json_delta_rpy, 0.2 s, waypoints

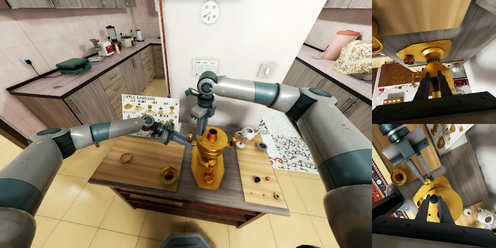R 582 -101 1055, 0 0 -100, 71 -71 0, 25. L 593 -40 952, -12 -85 -51, 99 -14 0, 24. Camera 140 -3 1521, 73 -3 -68, -4 -100 0

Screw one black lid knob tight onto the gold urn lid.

{"right": {"position": {"x": -0.2, "y": 0.3, "z": -7.0}, "grip": 0.00}, "left": {"position": {"x": -0.7, "y": -0.4, "z": 0.0}, "rotation": {"roll": 0.0, "pitch": 0.0, "yaw": -0.3}, "grip": 0.00}}
